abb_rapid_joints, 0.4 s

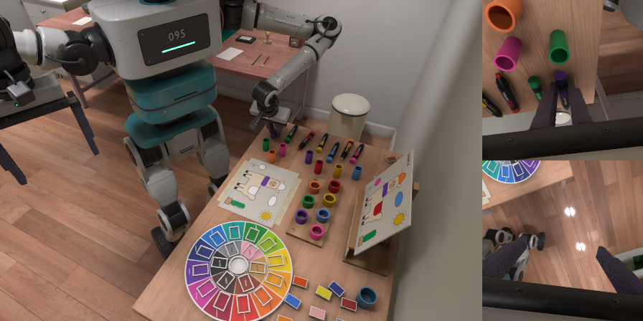R joints -2 114 22 115 -60 96 -149, 336 -381 337, 0 0 -100, 0 -100 0, 128. L joints 77 49 -111 128 -107 98 21, 251 287 33, -20 41 -89, -90 -44 0, 19. Torso joints 377. Base. Camera 912 -332 759, -59 41 -70, 59 81 -2
T_ROB_R: MoveAbsJ [-2.0,114.2,21.6,114.7,-59.9,96.1,-148.5], vmax, fine, tool0;
T_ROB_R: g_MoveTo 128.0;
T_ROB_L: MoveAbsJ [76.7,48.7,-110.8,127.9,-107.3,97.5,20.6], vmax, fine, tool0;
T_ROB_L: g_MoveTo 19.3;
Set_torso [376.9];
Set_base [0.0,0.0,0.0];

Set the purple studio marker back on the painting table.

T_ROB_R: MoveAbsJ [-2.0,114.2,21.7,114.6,-59.9,96.1,-148.6], vmax, fine, tool0;
T_ROB_L: MoveAbsJ [75.6,46.4,-113.9,126.2,-107.8,97.0,22.8], vmax, fine, tool0;
T_ROB_L: g_MoveTo 0.3;
Set_base [-0.3,0.0,0.0];
